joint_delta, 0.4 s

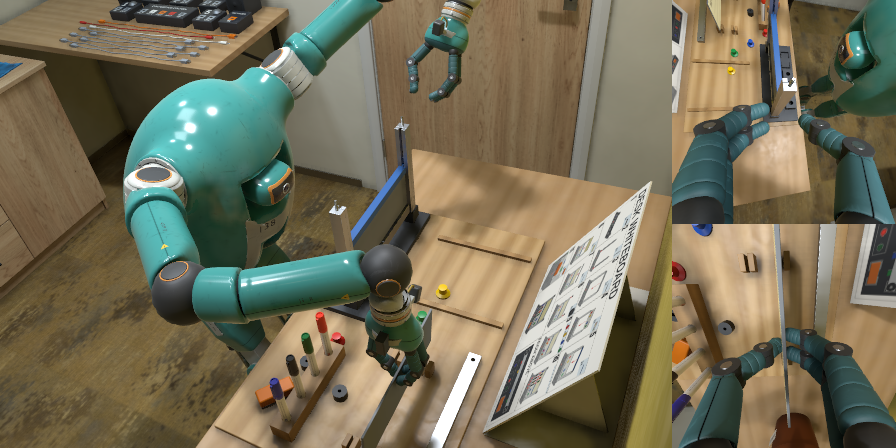R joints 104 66 -71 73 97 -94 30, 593 -304 132, 0 1 -100, 100 1 0, 0, tips 0 -8 144, 12 7 146, -12 7 146. L joints 133 91 -93 94 -29 91 -148, 422 229 322, -20 -60 -78, -98 12 16, 32, tips 0 25 145, 12 -24 146, -12 -24 146. Torso joints 430. Base. Camera 901 -824 980, -45 61 -65, 86 48 -14

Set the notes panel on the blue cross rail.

R568520532611524453616501t500524486i500480490m500483491 L497500499500500498498501t500500500i500500500m500500500 T501 B500500500
